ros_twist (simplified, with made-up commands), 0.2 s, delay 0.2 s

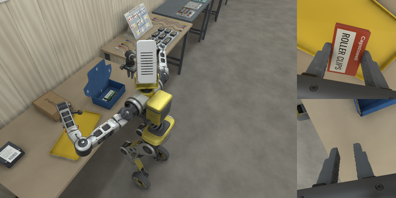R 331 -201 166, 1 0 -100, 100 0 1, 24. L 355 419 124, 0 1 -100, -65 76 1, 48. Base. Camera -464 780 1199, 37 -59 -72, -83 -55 3

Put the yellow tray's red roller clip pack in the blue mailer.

right_twist: {linear: {x: 0.000, y: 0.000, z: 0.000}, angular: {x: 0.00, y: 0.00, z: 0.00}}
right_gripper: {position: 0.024}
left_twist: {linear: {x: 0.045, y: -0.277, z: 0.007}, angular: {x: 0.01, y: -0.02, z: 1.04}}
left_gripper: {position: 0.044}
cmd_vel: {linear: {x: 0.000, y: 0.000}, angular: {z: 0.00}}
